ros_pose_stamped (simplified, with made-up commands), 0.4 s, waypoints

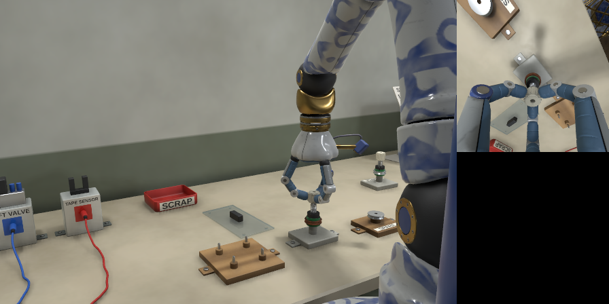R 443 -124 88, 0 0 -100, -36 93 -1, 20, tips 0 -19 132, 16 9 131, -15 9 131. Base. Camera -187 387 379, 87 -44 -23, -45 -89 -3
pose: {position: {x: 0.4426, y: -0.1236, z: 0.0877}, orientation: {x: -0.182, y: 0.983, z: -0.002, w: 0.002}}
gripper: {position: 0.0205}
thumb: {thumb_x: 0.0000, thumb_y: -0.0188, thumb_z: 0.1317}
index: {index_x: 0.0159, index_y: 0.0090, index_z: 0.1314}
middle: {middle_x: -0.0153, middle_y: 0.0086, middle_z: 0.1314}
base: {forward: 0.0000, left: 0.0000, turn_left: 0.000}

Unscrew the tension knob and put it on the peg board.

pose: {position: {x: 0.4415, y: -0.1241, z: 0.0904}, orientation: {x: -0.413, y: 0.911, z: -0.001, w: 0.002}}
gripper: {position: 0.0059}
thumb: {thumb_x: 0.0000, thumb_y: -0.0142, thumb_z: 0.1287}
index: {index_x: 0.0102, index_y: 0.0041, index_z: 0.1274}
middle: {middle_x: -0.0082, middle_y: 0.0056, middle_z: 0.1274}
base: {forward: 0.0001, left: 0.0001, turn_left: 0.000}
